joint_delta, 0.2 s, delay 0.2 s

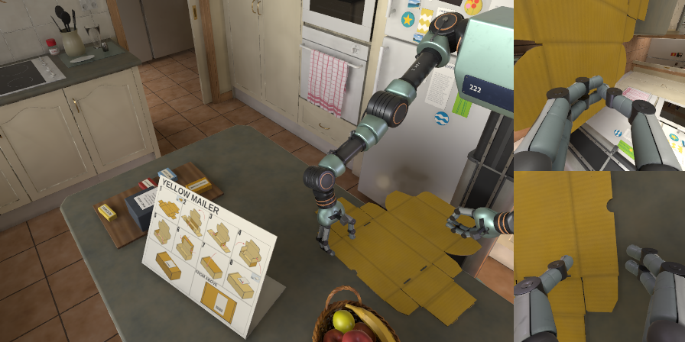R joints 55 -6 20 20 -81 5, 617 -87 42, -12 38 -92, 99 -5 -15, 72, tips 0 -45 146, 12 44 147, -12 44 147. L joints -20 6 117 56 -92 97, 307 77 77, 0 -77 -64, 0 -64 77, 0, tips 0 5 144, 12 -3 146, -12 -3 146. Torso joints 878. Base. Camera 1219 407 942, -41 -66 -63, -83 56 -4

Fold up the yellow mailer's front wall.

R510501479502511497501t500500500i500500500m500500500 L425441477445540409500t500498500i500501499m500501499 B500500500
